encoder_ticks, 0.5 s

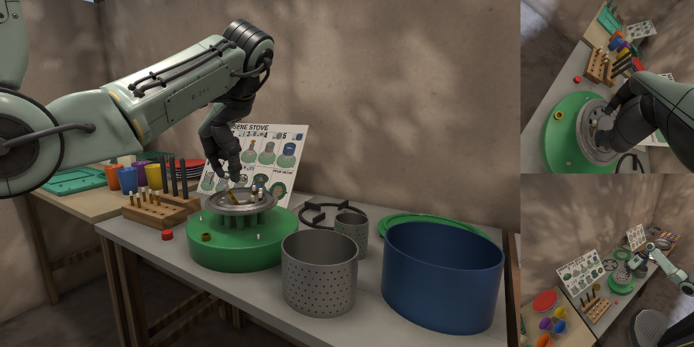R joints 2 -8 123 37 -100 -79, 422 111 205, 18 -1 -98, 9 100 0, 20, tips 19 29 148, 20 84 150, 8 52 90, -13 48 79. Torso joints 778. Base. Camera 51 -386 357, 67 70 -25, 72 -69 -3
2070,1959,3445,2470,916,1153,20,19,29,148,20,84,150,8,52,90,-13,48,79,778,0,0,2048

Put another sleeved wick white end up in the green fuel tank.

2070,1942,3459,2473,919,1103,19,20,30,148,20,84,150,8,52,90,-14,48,79,778,0,0,2048
